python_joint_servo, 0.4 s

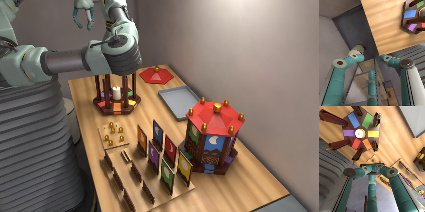R joints 102 42 -81 116 -120 129 -67, 418 -190 248, -1 -2 -100, 11 -99 2, 0, tips 0 -7 146, 6 2 146, -9 6 146. L joints 114 45 -92 107 -112 123 -69, 451 221 283, 0 0 -100, 0 -100 0, 43, tips 0 30 147, 25 -15 147, -25 -15 147. Torso joints 353. Base. Camera 60 -1008 713, 46 66 -60, 83 -55 4
right.servo_j([1.788, 0.739, -1.414, 2.024, -2.092, 2.247, -1.163])
right.gripper.move(0.000)
right.move_thumb(0.000, -0.007, 0.146)
right.move_index(0.006, 0.002, 0.146)
right.move_middle(-0.009, 0.006, 0.146)
left.servo_j([1.984, 0.780, -1.609, 1.863, -1.958, 2.140, -1.205])
left.gripper.move(0.043)
left.move_thumb(0.000, 0.030, 0.147)
left.move_index(0.025, -0.015, 0.147)
left.move_middle(-0.025, -0.015, 0.147)
torso.move(0.353)
base.move(0.000, 0.000, 0.000)

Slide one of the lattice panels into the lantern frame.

right.servo_j([1.835, 0.353, -1.487, 1.685, -2.058, 2.167, -1.457])
right.gripper.move(0.009)
right.move_thumb(0.000, 0.009, 0.136)
right.move_index(-0.015, -0.009, 0.130)
right.move_middle(0.013, -0.007, 0.130)
left.servo_j([1.985, 0.780, -1.608, 1.865, -1.957, 2.141, -1.204])
left.gripper.move(0.044)
left.move_index(0.026, -0.015, 0.147)
left.move_middle(-0.026, -0.015, 0.147)
